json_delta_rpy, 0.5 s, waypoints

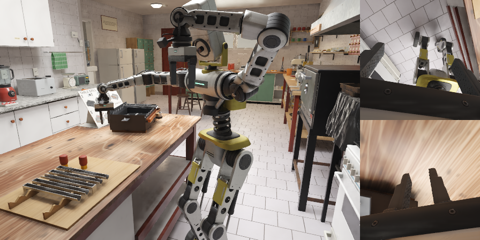R 443 -544 117, 1 0 -100, 99 -14 1, 30. L 341 216 426, 0 0 -100, 0 -100 0, 110. Base. Camera 772 935 527, -49 -83 -27, -86 51 -1

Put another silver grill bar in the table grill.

{"right": {"rotation": {"roll": 0.0, "pitch": 0.0, "yaw": -0.1}}, "left": {"position": {"x": 0.3, "y": 0.3, "z": -0.3}}, "base": {"forward": 0.0, "left": 0.0, "turn_left": 2.4}}
